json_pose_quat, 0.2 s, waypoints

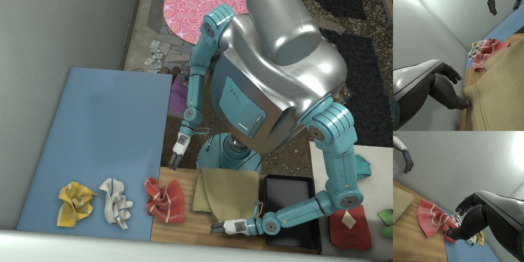R 391 -48 134, 52 25 -82, 74 36 57, 50, tips 15 14 125, 21 79 125, 4 79 126. L 406 279 76, 41 -23 -88, -77 44 -47, 55, tips 15 -12 125, 21 -82 125, 4 -81 125. Base. Camera 532 244 1213, -26 -31 -92, -79 62 2
{"right": {"position": [0.391, -0.048, 0.134], "rotation": [0.159, 0.506, 0.808, 0.255], "gripper": 0.050, "thumb": [0.015, 0.014, 0.125], "index": [0.021, 0.079, 0.125], "middle": [0.004, 0.079, 0.126]}, "left": {"position": [0.406, 0.279, 0.076], "rotation": [0.122, -0.489, 0.838, -0.208], "gripper": 0.055, "thumb": [0.015, -0.012, 0.125], "index": [0.021, -0.082, 0.125], "middle": [0.004, -0.081, 0.125]}, "base": [0.000, 0.000, 0.000]}

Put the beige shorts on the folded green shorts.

{"right": {"index": [0.021, 0.079, 0.126]}, "left": {"position": [0.418, 0.269, 0.072], "rotation": [0.122, -0.489, 0.838, -0.207]}}
